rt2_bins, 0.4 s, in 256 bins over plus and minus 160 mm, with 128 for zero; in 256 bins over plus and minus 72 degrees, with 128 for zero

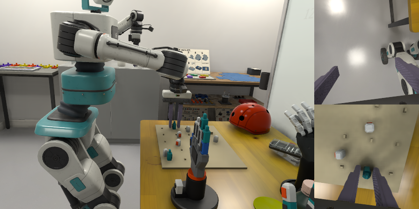R 421 16 29, 0 0 -100, -100 -2 0, 28. L 220 380 275, 0 0 -100, 0 -100 0, 128. Base. Camera 265 -973 432, 7 95 -29, 100 -5 5

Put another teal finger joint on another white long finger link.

0 128 128 131 128 128 128 255 128 128 128 128 128 128 0 128 128 128
